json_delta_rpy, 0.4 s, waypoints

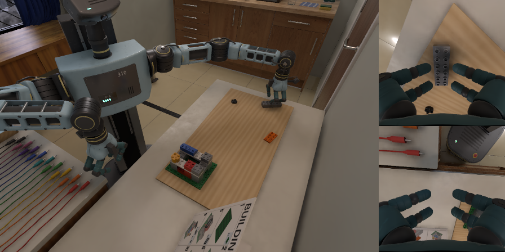R 385 -132 887, 0 0 -100, -50 86 0, 32, tips 19 -24 109, 19 24 109, -19 24 109, -19 -24 109. L 374 685 802, 0 0 -100, 87 -50 0, 32, tips 19 24 109, 19 -24 109, -19 -24 109, -19 24 109. Base. Camera 870 -122 1451, -61 38 -69, 54 84 -2

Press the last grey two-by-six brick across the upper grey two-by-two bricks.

{"right": {"thumb": {"thumb_x": 0.0, "thumb_y": -0.2, "thumb_z": 0.1}, "index": {"index_x": 0.0, "index_y": 0.3, "index_z": 0.1}, "middle": {"middle_x": 0.0, "middle_y": 0.3, "middle_z": 0.1}, "ring": {"ring_x": 0.0, "ring_y": -0.3, "ring_z": 0.1}}, "left": {"position": {"x": -2.3, "y": -3.0, "z": -14.5}, "rotation": {"roll": 0.2, "pitch": -0.4, "yaw": 0.5}, "grip": 0.28, "thumb": {"thumb_x": 0.0, "thumb_y": 0.0, "thumb_z": -0.1}, "index": {"index_x": 0.0, "index_y": 0.3, "index_z": -0.1}, "middle": {"middle_x": 0.0, "middle_y": -0.1, "middle_z": -0.1}, "ring": {"ring_x": 0.0, "ring_y": 0.1, "ring_z": -0.1}}}
